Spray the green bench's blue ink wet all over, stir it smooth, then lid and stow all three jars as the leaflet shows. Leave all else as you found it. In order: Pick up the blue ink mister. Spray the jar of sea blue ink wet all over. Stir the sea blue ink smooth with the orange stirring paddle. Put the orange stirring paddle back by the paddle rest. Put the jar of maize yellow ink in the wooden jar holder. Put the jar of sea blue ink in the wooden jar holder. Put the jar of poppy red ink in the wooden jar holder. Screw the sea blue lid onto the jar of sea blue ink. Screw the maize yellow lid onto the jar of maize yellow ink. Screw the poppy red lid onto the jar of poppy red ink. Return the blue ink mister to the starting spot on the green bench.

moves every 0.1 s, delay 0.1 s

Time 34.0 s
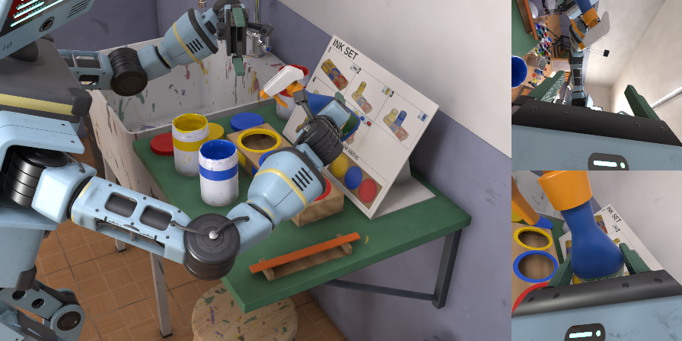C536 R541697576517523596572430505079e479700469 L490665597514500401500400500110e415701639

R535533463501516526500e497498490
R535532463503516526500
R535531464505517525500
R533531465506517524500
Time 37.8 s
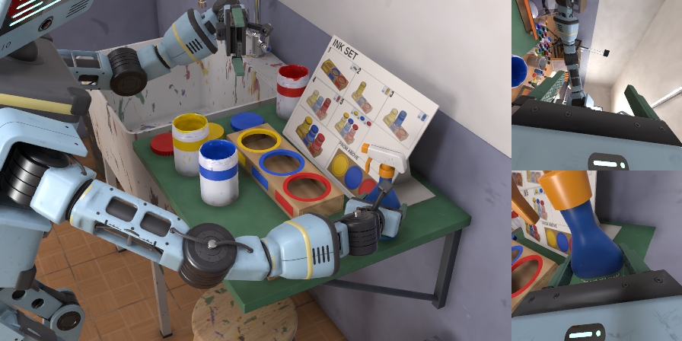C536 R571736544540534585590500457079e477707473 L490665597514500401500400500110e415701639

hold
hold
hold
hold
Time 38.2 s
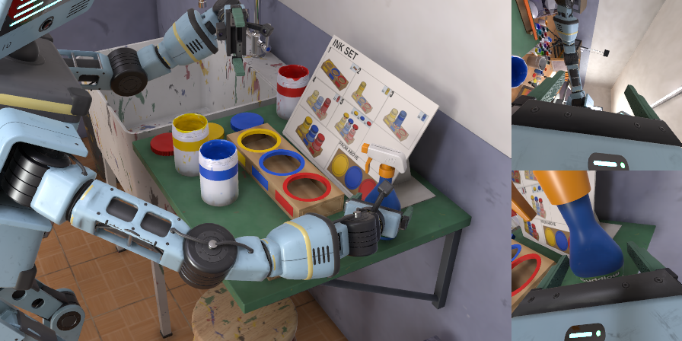C536 R571737544540535585590500457105e477707473 L490665597514500401500400500110e415701639

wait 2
R499499499
R499499498
R495496489
R489491477
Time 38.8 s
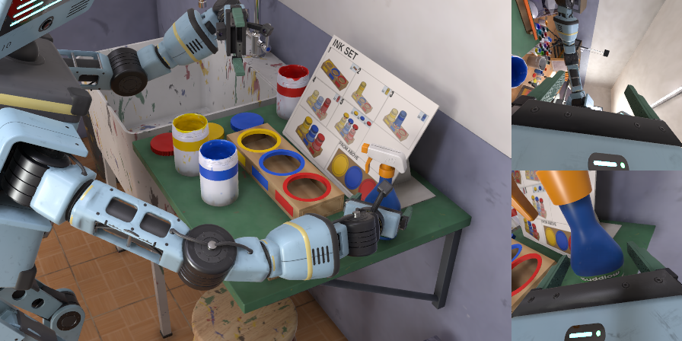C536 R570736544540535585591500458105e477707472 L490665597514500401500400500110e415701639

R484488468499501500500
R479488467497502501500
R474491471494505504460
R470496477490508507460
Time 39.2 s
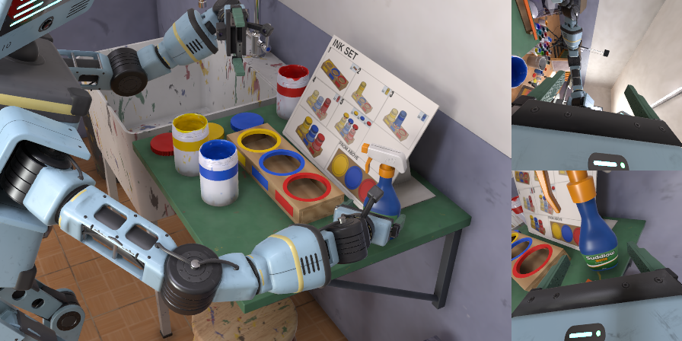C536 R563731530542538582589499455105e471704456 L490665597513500401500400500110e415701639

R468500483488509508460
R469502488488509508500e489465474
R471503491489509509500e492470482
R472503492489510509460e492480487 Le499499504
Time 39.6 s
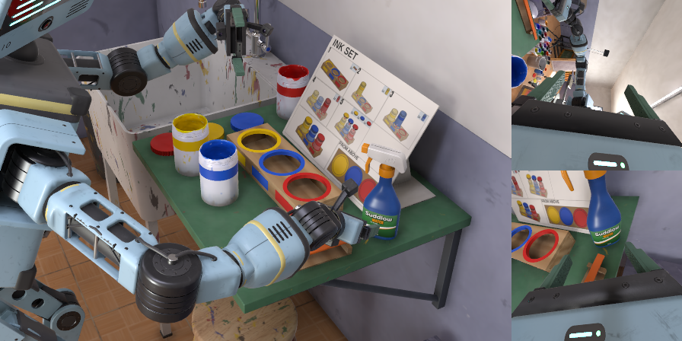C536 R549731523548556568582500443090e465690439 L490665597513500401500400500110e415701639

R467505491487512512467
R460504488485514514500
R455504485483516517500
R451504484483518519500
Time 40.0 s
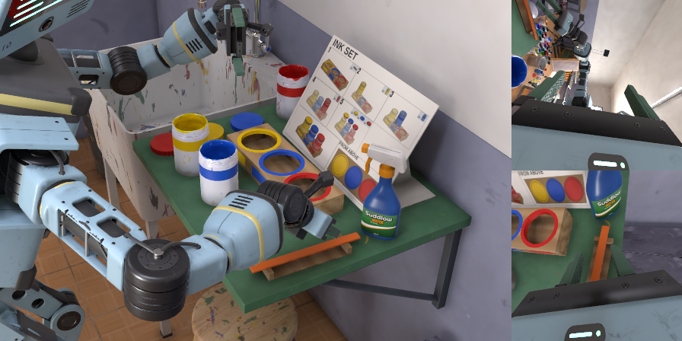C536 R534733519547576546569501428050e461683434 L490665597513500401500400500110e415700640

R450503485484518520500
R450503485486517520500
R458502488489514518500
R471501493492510513500 L500500500
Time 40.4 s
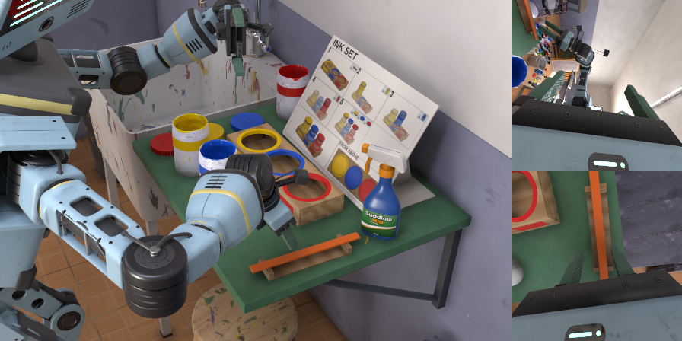C536 R513734512532593517548500412050e461682434 L490665597513500401500400500110e415700640

R485501497496505508500
R494501499
hold
hold
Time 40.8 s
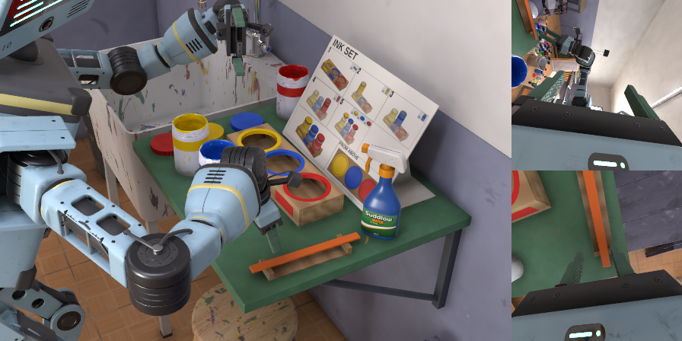C536 R507734511524596511541500409050e462682435 L490665597513500401500400500110e415700640

hold
hold
hold
R501501501
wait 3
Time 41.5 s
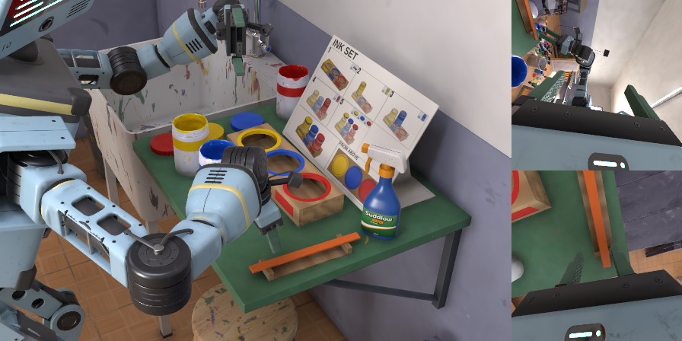C536 R507734511524597511542500409050e463682435 L490665597514500401500400500110e415700640

R501501499
R504502498500501500500
R507504497
R509507496
R510515498
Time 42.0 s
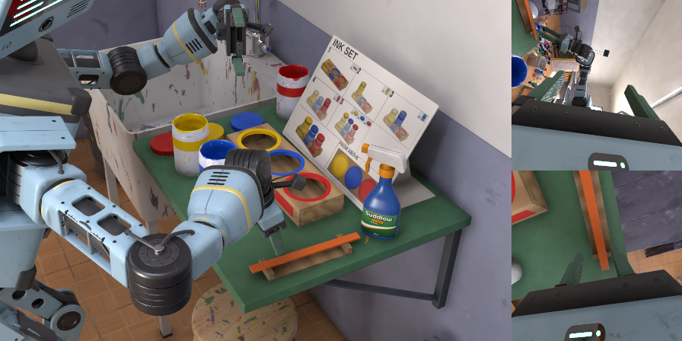C536 R509736510524597510541500409050e463682435 L490665597514500401500400500110e415700640

R510522500e504503505
R508524502
R506521502
R503515502
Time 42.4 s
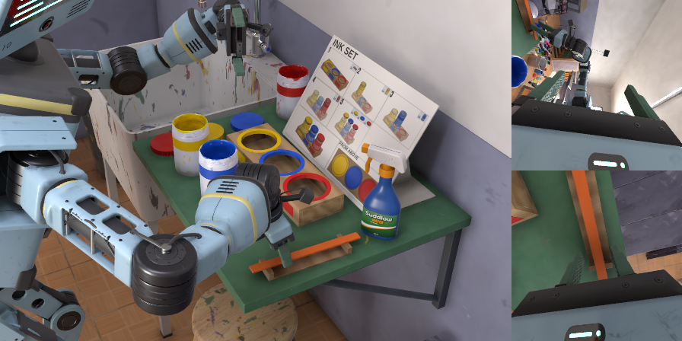C536 R513745510523597510541500409050e464683437 L490665597514500401500400500110e415700640

R502508501
R501503500
hold
R500500500
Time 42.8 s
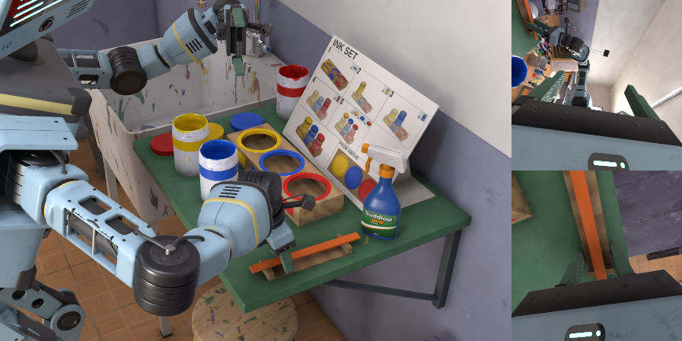C536 R514748510524597510541500409050e464685438 L490665597514500401500400500110e415700640

R500500500500500500460
R500500500500500500460
R500500500500500500460
R500500500500500500471
hold
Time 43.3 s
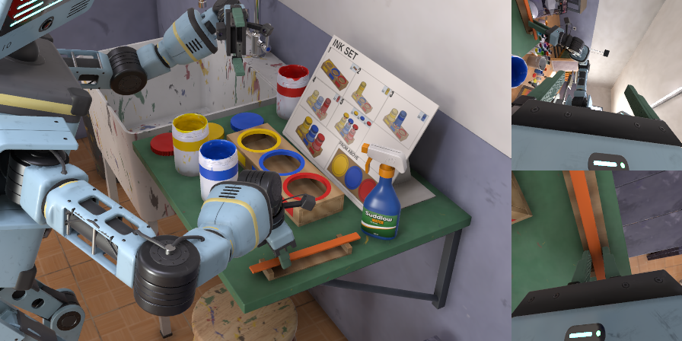C536 R514748510524597510541500409020e464685438 L490665597514500401500400500110e415700640

hold
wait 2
R500496500
R500490501501501500500
R498478505503503501500
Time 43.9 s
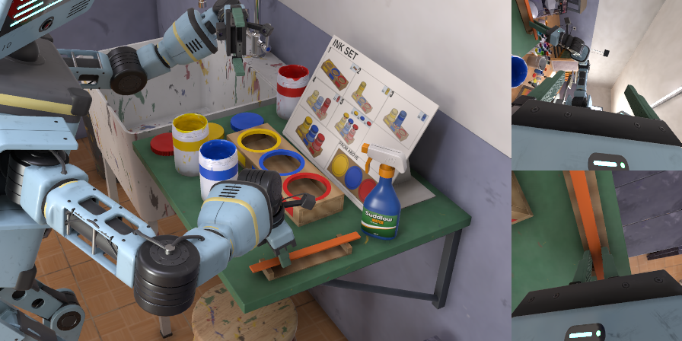C536 R514747510524597510541500409019e464685438 L490665597513500401500400500110e415700640

R495468511506505503500
R492460521512510507500
R488457530518515510500
R485454537521519513500
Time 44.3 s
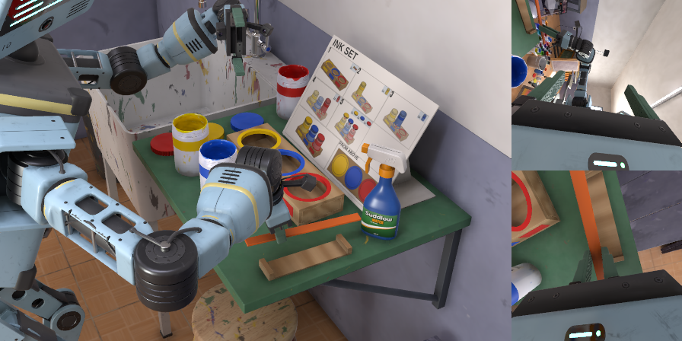C536 R511732517519596521529515406019e465682438 L490665597513500401500400500110e415700640

R482452540523520516500e504491504
R482449539523520519500
R481447537522519521500
R481446535520518523500
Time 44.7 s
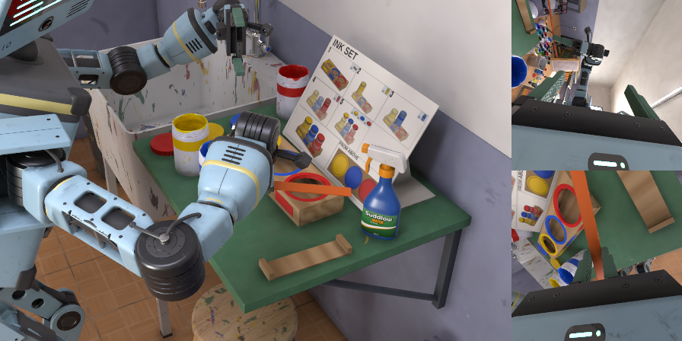C536 R504711534507587548493549413019e467679440 L490665597513500401500400500110e415700639

R481445533519517524500
R481444530517516525500
R480445529516515527500
R478448531514514529500e509492513
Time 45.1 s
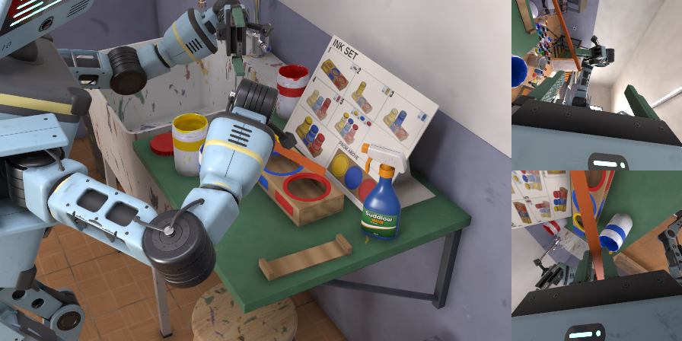C536 R496687548494571570452560436019e470677444 L490665597513500401500400500110e415700639

R476453534513512531500e510491516
R474461539512511533500
R472470541511510534500
R472479538510509535500
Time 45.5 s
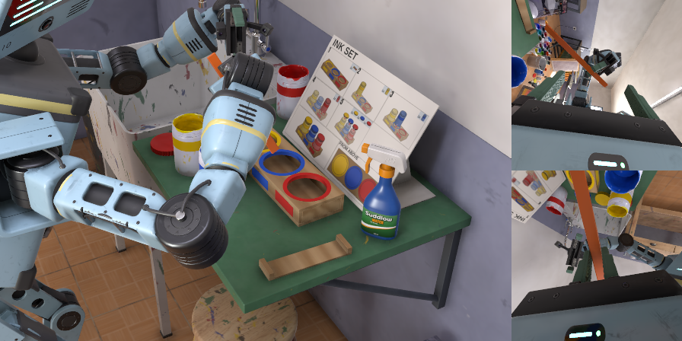C536 R485668564480549585418539458019e474674451 L490665597513500401500400500110e415700640

R475486533509507534500
R482493523506504526500
R490497514503503517500
R495499506502501508500
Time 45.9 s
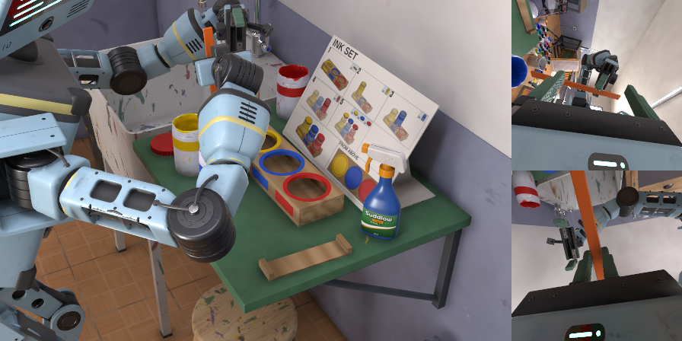C536 R476663577471528591405504469019e477676457 L490665597513500401500400500110e415700640

R499500501501500502500
hold
hold
R501504499500500500500
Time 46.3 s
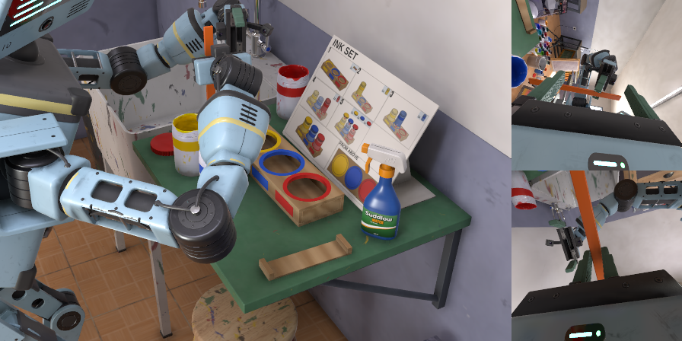C536 R475663578471526592405500469019e478677458 L490665597513500401500400500110e415700640

R502509499
R503516497
R505523496
R505530496
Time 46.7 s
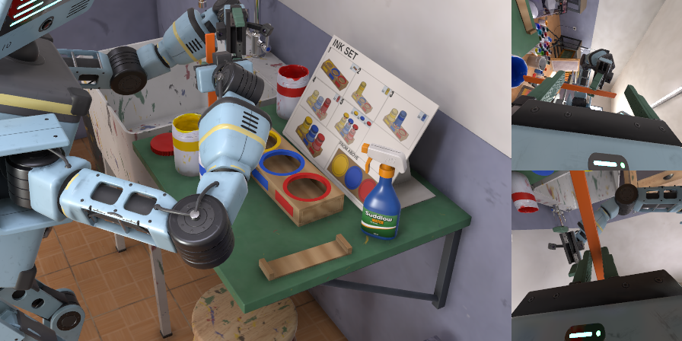C536 R476668577471526592405500469019e477679457 L490665597514500401500400500110e415700640

R503536497
R502539499
R501539500
R500536500
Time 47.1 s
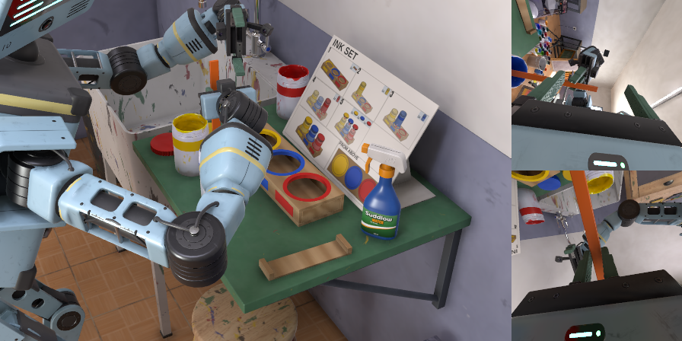C536 R478684576470526592405500469019e475686454 L490665597514500401500400500110e415700640

R500533500500501500500
R500530500
R500527500
R501521500
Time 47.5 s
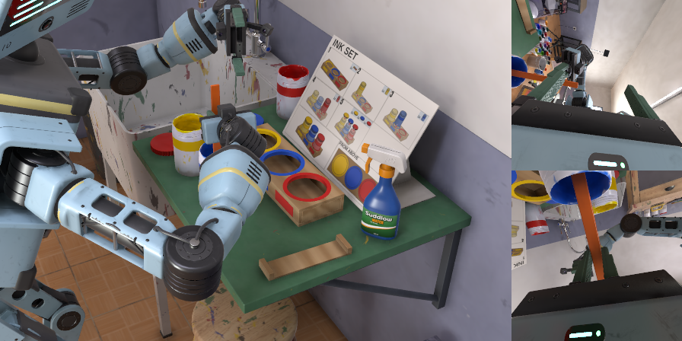C536 R477698576471526592405500470019e473692452 L490665597514500401500400500110e415700640

R501513501
R500506504
R499502506
R494499505
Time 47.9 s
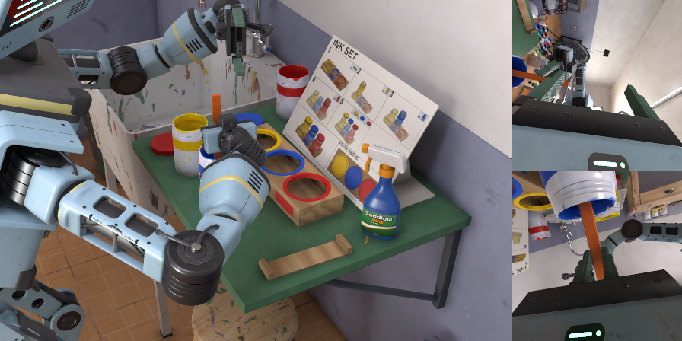C536 R477703577471526592405500470019e473695453 L490665597514500401500400500110e415700640

R489499501
R488500492
R492500484
R504500481
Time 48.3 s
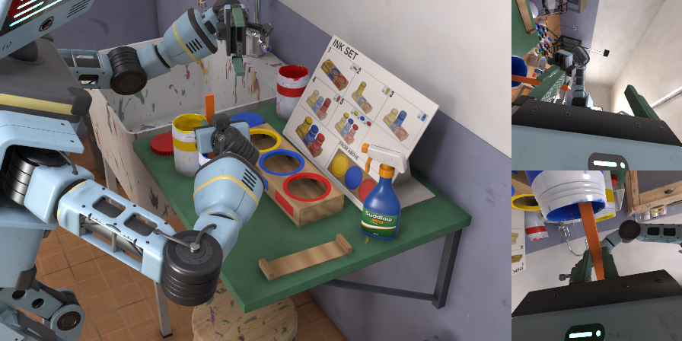C536 R474703576471526592405500470019e472694452 L490665597513500401500400500110e415700640

R515500484
R523500496
R524500508
R516500520
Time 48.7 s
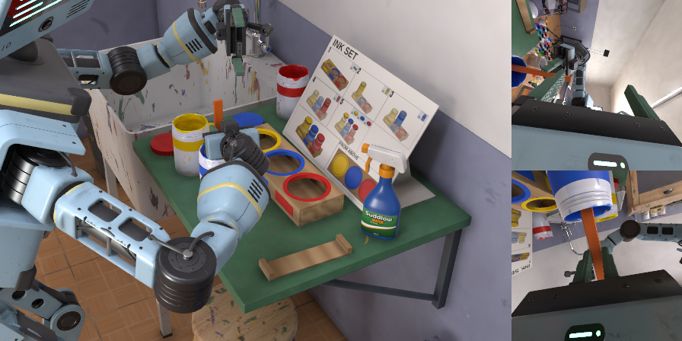C536 R480703571471526592405500470019e470694448 L490665597514500401500400500110e415700640

R505499525
R491499523
R480499516
R475500504
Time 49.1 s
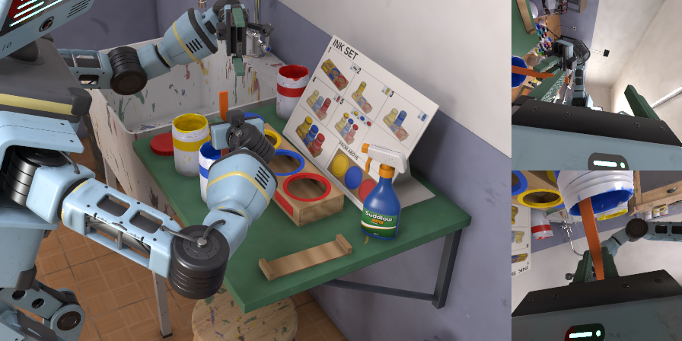C536 R480703581471527592405500470019e475696457 L490665597513500401500400500110e415700640

R476500491
R484500480
R495500475
R509500477
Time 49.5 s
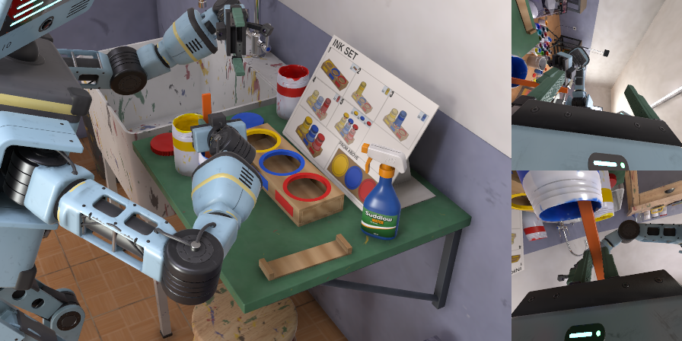C536 R472703576471526592405500470019e473694452 L490665597513500401500400500110e415700640

R519500483
R525500496
R525500509
R516500521
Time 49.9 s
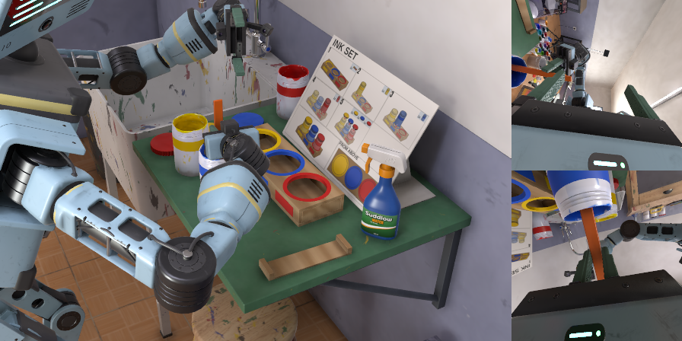C536 R480703571471526592405500470019e470694448 L490665597514500401500400500110e415700640

R505500526
R491500523
R480499516
R475499503
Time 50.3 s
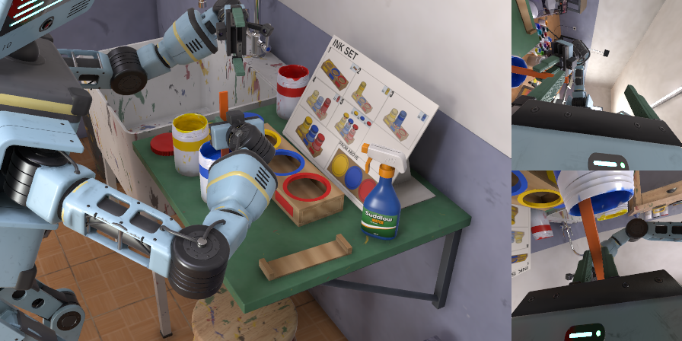C536 R480703581471527592405500470019e475696457 L490665597513500401500400500110e415700640

R476500491
R484500480
R495501475500499501500
R509500477
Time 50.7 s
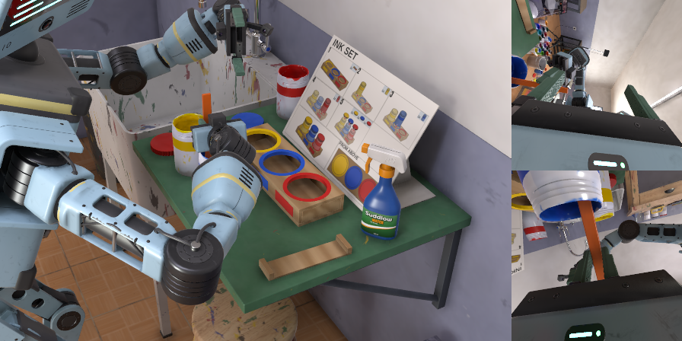C536 R472702576471526592405500470019e473694452 L490665597513500401500400500110e415700640

R519500484
R525500497
R524500509
R516500520
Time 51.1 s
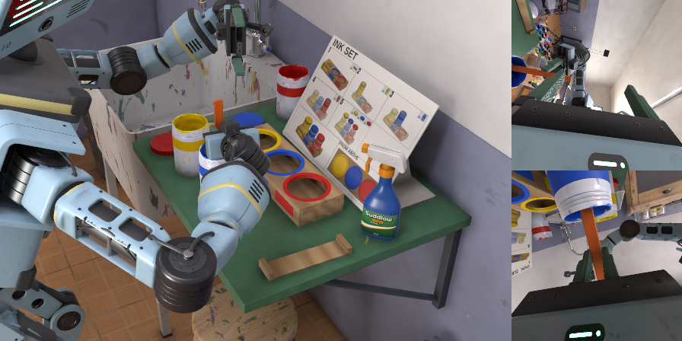C536 R480703571470526592405499469019e470694448 L490665597514500401500400500110e415700640

R505500525
R491499523
R480499516
R475500503
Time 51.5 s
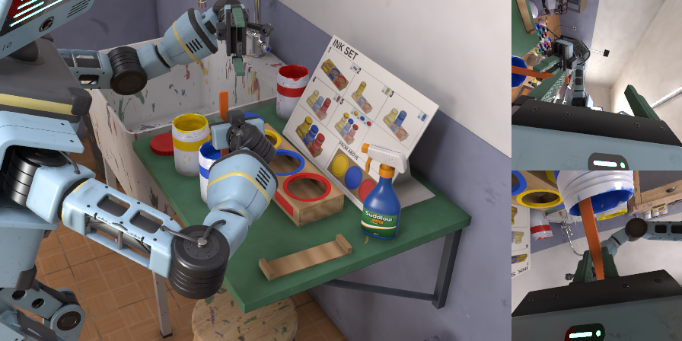C536 R480703581470526592405500469019e475696457 L490665597513500401500400500110e415700640

R476500491
R484500480
R495500475
R509500477
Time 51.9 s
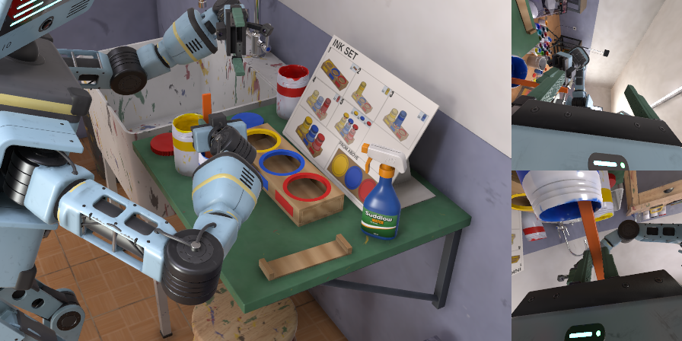C536 R472703576471526592405500470019e473694452 L490665597513500401500400500110e415700640

R519500484
R525500497
R525500509
R516500520
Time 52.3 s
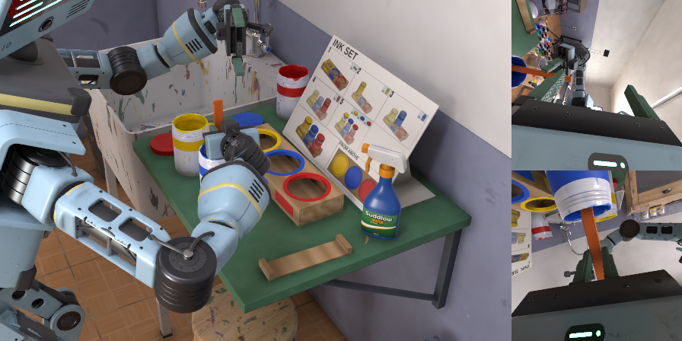C536 R480703571470526592405499469019e470694448 L490665597514500401500400500110e415700640

R505500525
R491500523
R480500516
R475500503
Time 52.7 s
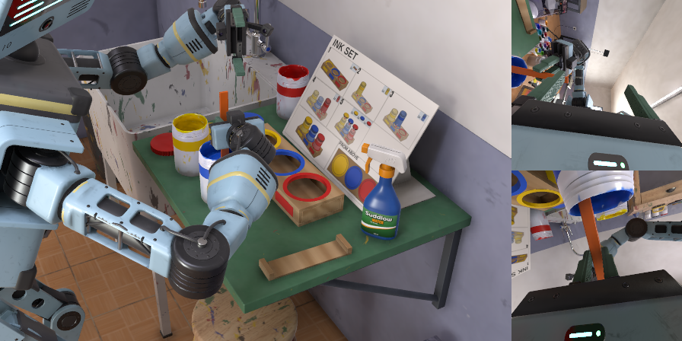C536 R480703581470526592405500469019e475696457 L490665597513500401500400500110e415700640

R476500491
R484500480
R494500475
R509499477
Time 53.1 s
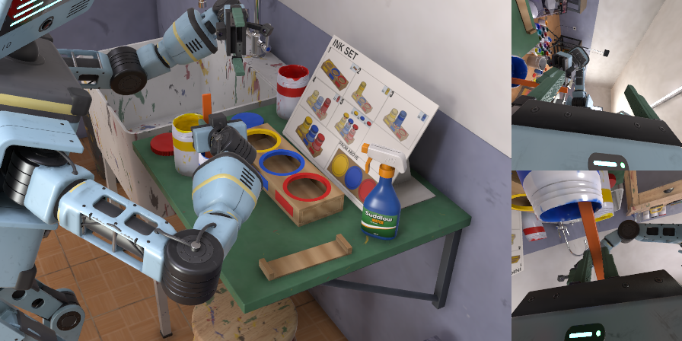C536 R472703576471526592405500470019e473694452 L490665597513500401500400500110e415700640

R520500484
R525500497
R524500507
R515500508
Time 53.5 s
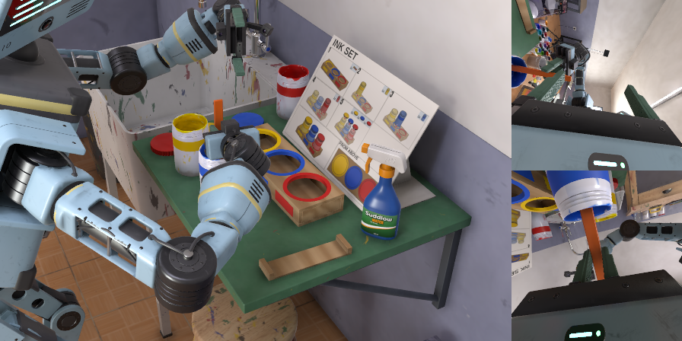C536 R480703571470526592405499469019e470694448 L490665597514500401500400500110e415700640

hold
R500500500501501499500
hold
R500500500500500500500
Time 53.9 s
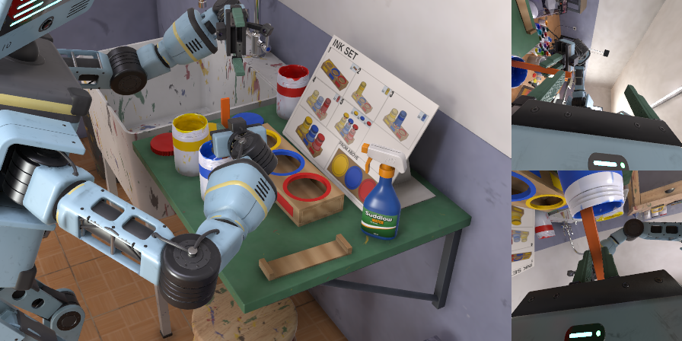C536 R483703573471526592405500470019e472695451 L490665597513500401500400500110e415700640

hold
hold
hold
hold
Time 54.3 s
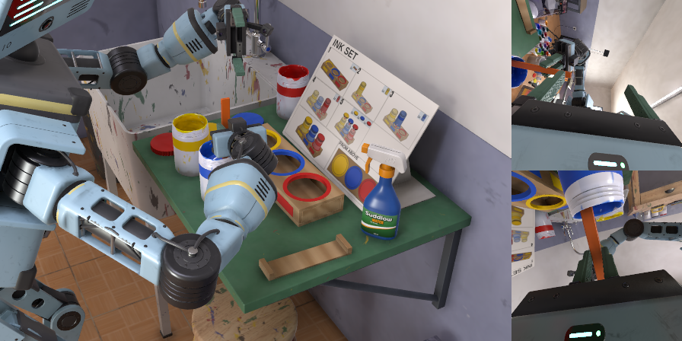C536 R483703573471526592405500470019e472695451 L490665597513500401500400500110e415700640

hold
hold
R501500512
R500500523
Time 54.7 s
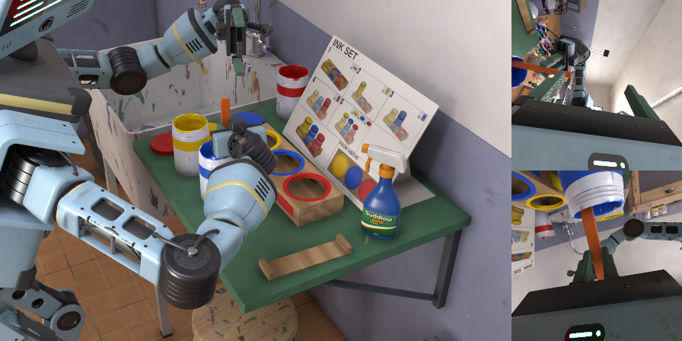C536 R483703573471526592405500470019e472695451 L490665597513500401500400500110e415700640

R490499524
R481499516
R475500503
R476500491
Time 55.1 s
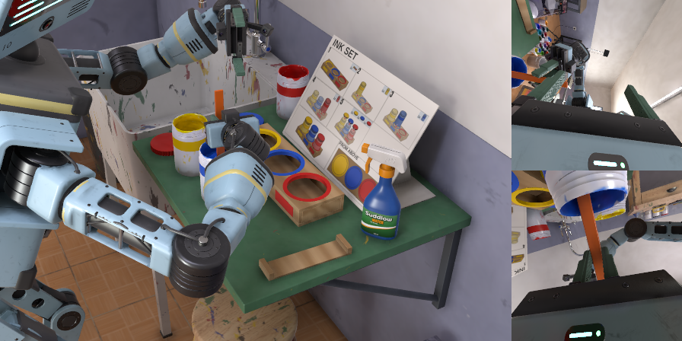C536 R478703582471526592405500470019e475695457 L490665597513500401500400500110e415700640

R485500480
R495500475
R509500477
R519500483
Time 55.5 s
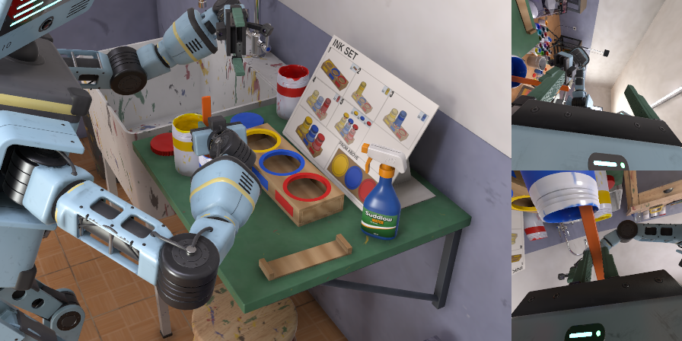C536 R473702573471526592405500470019e471694449 L490665597513500401500400500110e415700640

R525500496
R525500509
R516500521e513500521
R504500526e512500521
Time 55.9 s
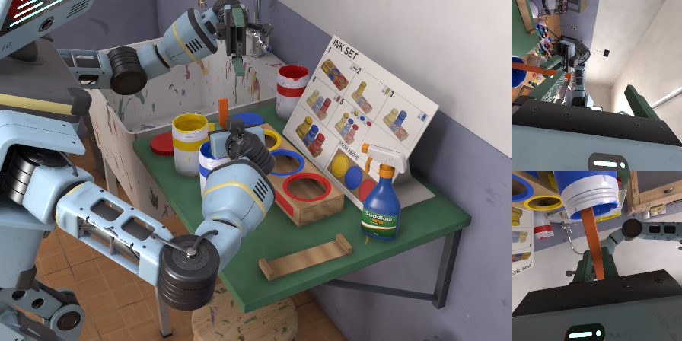C536 R482703573470526592405500469019e471695450 L490665597514500401500400500110e415700640

R491499523e508500515
R481499516
R475500503
R475500491
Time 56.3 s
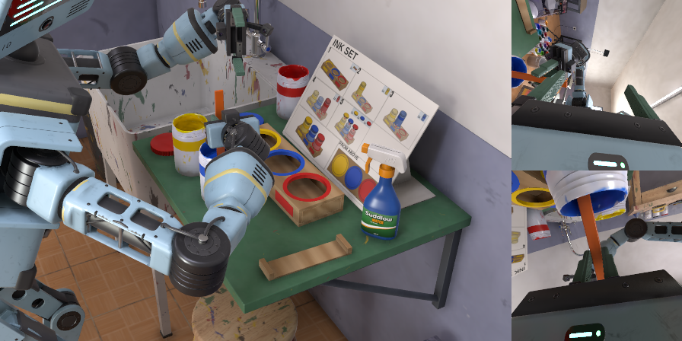C536 R478702582471526592405500470019e475694457 L490665597513500401500400500110e415700640

R484500480
R495500475
R509500477
R520501484
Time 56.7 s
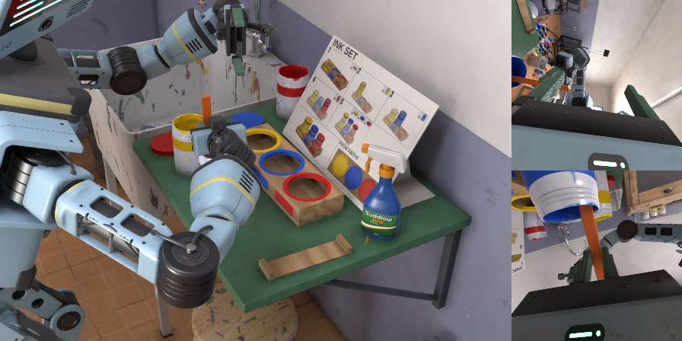C536 R473703573471526592405500470019e471693449 L490665597513500401500400500110e415700640

R525500496
R524500509
R516500520
R505500525
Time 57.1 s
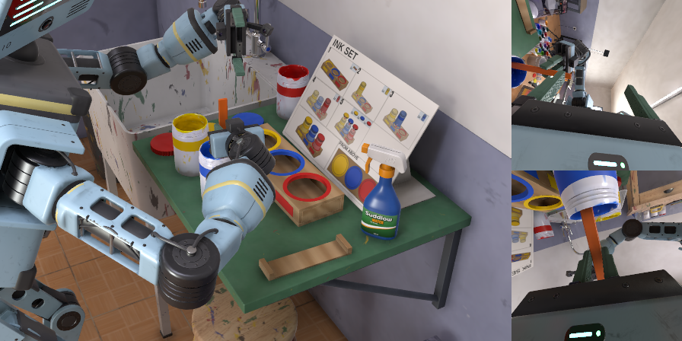C536 R482703573470526592405500469019e471694450 L490665597514500401500400500110e415700640

R491499523
R480499516
R475500504
R476500491
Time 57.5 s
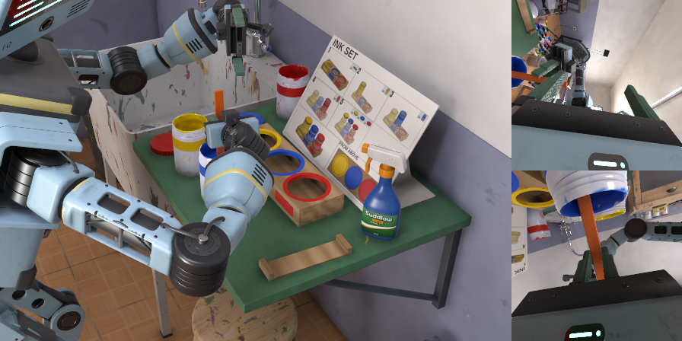C536 R477703582471526592405500470019e475694457 L490665597513500401500400500110e415700640

R484500480
R495500475
R509500477
R519501483
